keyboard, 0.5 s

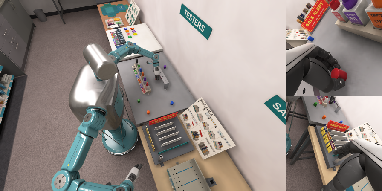R -74 927 54, 0 100 0, 54 0 84, 96, tips 15 -12 123, 24 105 124, 4 106 125. L 124 1090 975, 10 99 3, -16 -2 99, 22, tips 16 -27 125, 24 -65 125, 6 -64 126. Base. Camera 1114, -2 83 56, 100 2 0

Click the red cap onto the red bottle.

L> r9 x17 thumb 1 -16 -4 index -1 4 -2 middle -1 8 -3
